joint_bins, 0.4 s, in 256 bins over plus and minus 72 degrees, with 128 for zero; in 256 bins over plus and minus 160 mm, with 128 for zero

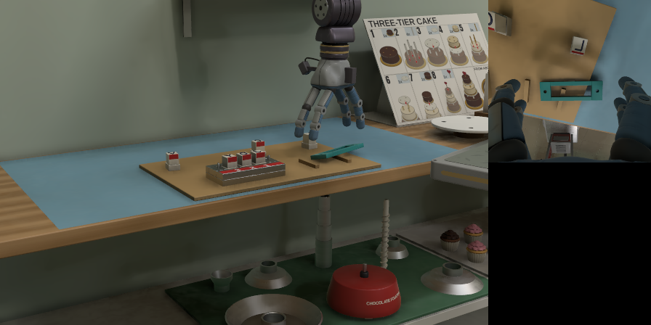R joints 13 43 108 3 29 74, 785 -119 63, 2 2 -100, 1 -100 -2, 126, tips 18 -82 142, 18 81 142, -18 81 142, -18 -81 142. Torso joints 460. Base. Camera -111 1034 379, 68 -68 -26, -71 -71 -1

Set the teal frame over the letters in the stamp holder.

128 128 128 128 127 128 255 128 129 129 128 127 128 128 127 128 128 129 128 128 128 128 128
